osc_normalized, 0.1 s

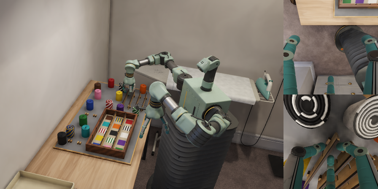R 303 -596 852, 0 0 -100, -87 50 0, 30, tips 0 -23 146, 20 11 147, -20 11 147. L 422 163 1126, 0 0 -100, 0 -100 0, 142, tips 0 82 147, 71 -41 147, -71 -41 147. Base. Camera 900 1118 2014, -32 -78 -54, -94 32 10

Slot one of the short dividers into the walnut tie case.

[0.000, 0.000, 0.000, 0.000, 0.000, 0.000, 0.58, 0.000, 0.000, 0.000, 0.000, 0.000, 0.000, 0.000, 0.000, 0.000, 0.000, 0.000, 0.000, 0.000, 0.000, 0.000, -1.00, 0.000, 0.000, 0.000, 0.000, 0.000, 0.000, 0.000, 0.000, 0.000, 0.000, 0.000, 0.000]
